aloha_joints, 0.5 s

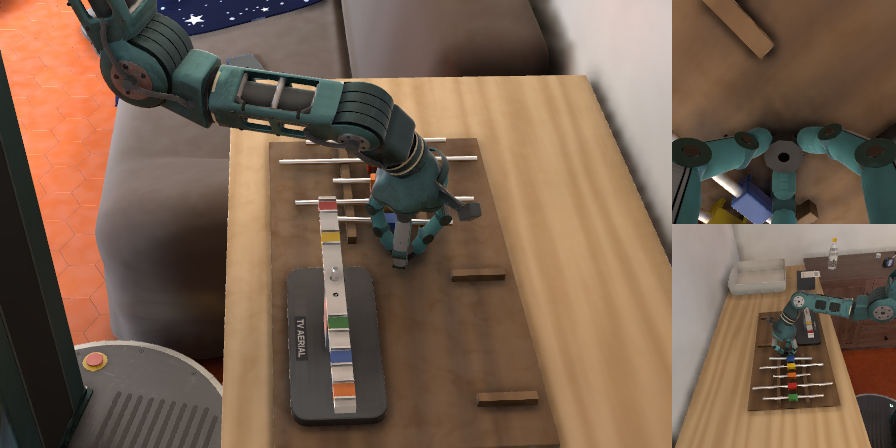R joints 5 15 78 25 -61 139, 524 0 26, 0 0 -100, -86 -50 0, 24, tips 0 -20 152, 18 10 152, -18 10 152. Torso joints 813. Camera 596 -924 916, -13 72 -68, 98 20 2
[0.093, 0.263, 1.361, 0.443, -1.073, 2.419, 0.16, 0.000, -0.020, 0.152, 0.018, 0.010, 0.152, -0.018, 0.010, 0.152, 0.813]

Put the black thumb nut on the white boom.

[0.093, 0.262, 1.394, 0.436, -1.101, 2.434, 0.06, 0.000, -0.005, 0.146, 0.000, 0.000, 0.143, 0.000, 0.000, 0.143, 0.813]
